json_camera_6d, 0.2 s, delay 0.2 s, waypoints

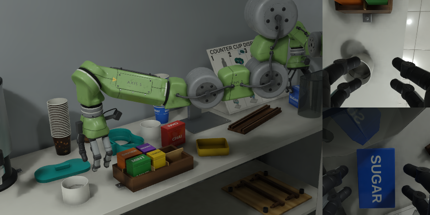R 614 -84 1977, 10 98 15, -97 13 -22, 81, tips 18 -49 147, 18 48 147, -18 48 147, -18 -48 147. L -189 151 1275, 0 91 42, 57 35 -74, 45, tips 19 30 147, 18 -31 147, -18 -30 146, -18 31 147. Base. Camera 718, -4 -94 -35
{"right": {"position": [0.614, -0.084, 1.977], "rotation": [0.239, 0.121, -0.963, -0.966, 0.129, -0.224], "gripper": 0.081, "thumb": [0.018, -0.049, 0.147], "index": [0.018, 0.048, 0.147], "middle": [-0.018, 0.048, 0.147], "ring": [-0.018, -0.048, 0.147]}, "left": {"position": [-0.189, 0.151, 1.275], "rotation": [0.823, -0.240, 0.515, 0.568, 0.350, -0.745], "gripper": 0.045, "thumb": [0.019, 0.030, 0.147], "index": [0.018, -0.031, 0.147], "middle": [-0.018, -0.030, 0.146], "ring": [-0.018, 0.031, 0.147]}, "base": [0.000, 0.000, 0.000]}

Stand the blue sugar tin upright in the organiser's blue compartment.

{"right": {"position": [0.614, -0.082, 1.978], "rotation": [0.230, 0.128, -0.965, -0.969, 0.119, -0.215], "gripper": 0.074, "thumb": [0.018, -0.043, 0.147], "index": [0.018, 0.043, 0.147], "middle": [-0.018, 0.043, 0.147], "ring": [-0.018, -0.043, 0.147]}, "left": {"position": [-0.189, 0.151, 1.274], "rotation": [0.823, -0.237, 0.516, 0.568, 0.343, -0.748], "gripper": 0.045, "thumb": [0.019, 0.030, 0.147], "index": [0.018, -0.031, 0.147], "middle": [-0.018, -0.031, 0.146], "ring": [-0.018, 0.031, 0.147]}, "base": [0.000, -0.001, 0.000]}
